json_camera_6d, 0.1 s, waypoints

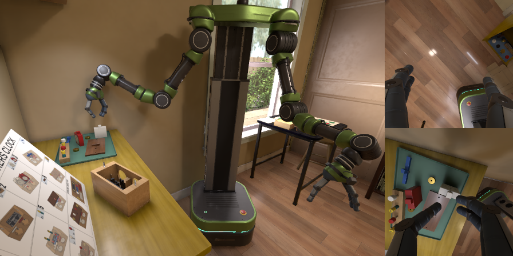R -534 -76 1026, -3 94 34, 59 -25 77, 27, tips 0 -23 146, 12 22 147, -12 22 147. L 532 282 693, -8 99 12, -97 -11 21, 126, tips 0 75 145, 12 -74 147, -12 -74 147. Base. Camera 1258, 3 -94 -34
{"right": {"position": [-0.534, -0.076, 1.026], "rotation": [-0.805, -0.226, 0.549, 0.593, -0.251, 0.765], "gripper": 0.027, "thumb": [0.000, -0.023, 0.146], "index": [0.012, 0.022, 0.147], "middle": [-0.012, 0.022, 0.147]}, "left": {"position": [0.532, 0.282, 0.693], "rotation": [-0.222, 0.100, -0.970, -0.971, -0.109, 0.211], "gripper": 0.126, "thumb": [0.000, 0.075, 0.145], "index": [0.012, -0.074, 0.147], "middle": [-0.012, -0.074, 0.147]}, "base": [0.000, 0.000, 0.000]}

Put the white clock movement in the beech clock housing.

{"right": {"position": [-0.539, -0.067, 1.034], "rotation": [-0.790, -0.224, 0.571, 0.613, -0.271, 0.742], "gripper": 0.027, "thumb": [0.000, -0.023, 0.146], "index": [0.012, 0.022, 0.147], "middle": [-0.012, 0.022, 0.147]}, "left": {"position": [0.532, 0.282, 0.693], "rotation": [-0.221, 0.099, -0.970, -0.971, -0.109, 0.211], "gripper": 0.126, "thumb": [0.000, 0.075, 0.145], "index": [0.012, -0.074, 0.147], "middle": [-0.012, -0.074, 0.147]}, "base": [0.000, 0.000, 0.001]}
